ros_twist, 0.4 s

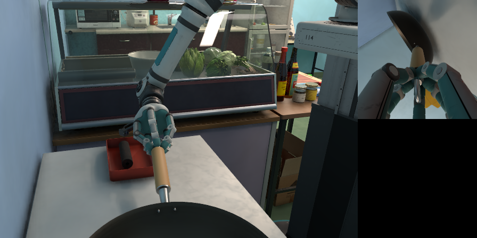R 664 -58 124, 35 90 -27, -94 34 -9, 12, tips 0 -14 146, 12 -8 146, 9 11 147, -5 13 146, -13 -2 146. Base. Camera 965 550 480, -47 -79 -38, -86 50 2

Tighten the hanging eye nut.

twist: {linear: {x: 0.000, y: 0.000, z: -0.001}, angular: {x: 0.04, y: 0.13, z: -0.03}}
gripper: {position: 0.000}
thumb: {thumb_x: 0.000, thumb_y: -0.012, thumb_z: 0.007}
index: {index_x: 0.007, index_y: -0.020, index_z: 0.009}
middle: {middle_x: 0.020, middle_y: 0.009, middle_z: 0.015}
ring: {ring_x: 0.006, ring_y: 0.026, ring_z: 0.012}
little: {little_x: -0.020, little_y: 0.009, little_z: 0.013}
cmd_vel: {linear: {x: 0.000, y: 0.000}, angular: {z: 0.000}}
